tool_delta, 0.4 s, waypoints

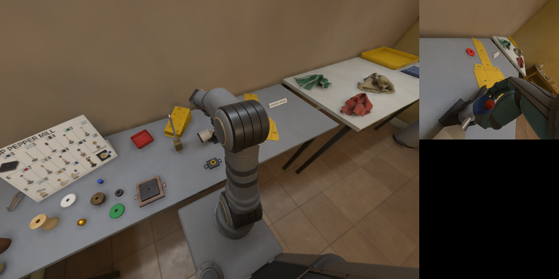R 45 517 517, -1 100 0, 88 1 47, 34, tips 13 15 104, 20 61 105, 5 61 105. Base. Head -26 52. Camera 638, 0 79 62, 100 0 0

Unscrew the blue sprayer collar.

R499499499500499397485t501520495i499491498m500490497 B499500500 E501500
